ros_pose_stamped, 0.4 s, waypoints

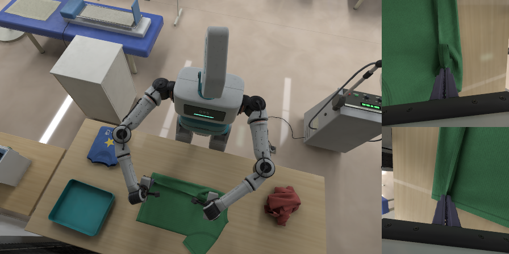R 450 -226 805, -50 2 -87, 87 -3 -50, 3. L 489 124 841, -32 1 -95, -95 3 32, 3. Base. Camera 700 32 2100, -45 -8 -89, -21 98 2
right_pose: {position: {x: 0.4503, y: -0.2256, z: 0.8051}, orientation: {x: -0.695, y: -0.671, z: 0.178, w: 0.185}}
right_gripper: {position: 0.0028}
left_pose: {position: {x: 0.4888, y: 0.1241, z: 0.8413}, orientation: {x: 0.686, y: -0.709, z: -0.115, w: 0.113}}
left_gripper: {position: 0.0029}
base: {forward: 0.0000, left: 0.0000, turn_left: 0.000}

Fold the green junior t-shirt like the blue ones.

right_pose: {position: {x: 0.4501, y: -0.2257, z: 0.8050}, orientation: {x: -0.695, y: -0.671, z: 0.179, w: 0.186}}
right_gripper: {position: 0.0017}
left_pose: {position: {x: 0.5123, y: 0.1237, z: 0.8087}, orientation: {x: 0.683, y: -0.705, z: -0.136, w: 0.133}}
left_gripper: {position: 0.0007}
base: {forward: -0.0001, left: 0.0000, turn_left: 0.000}
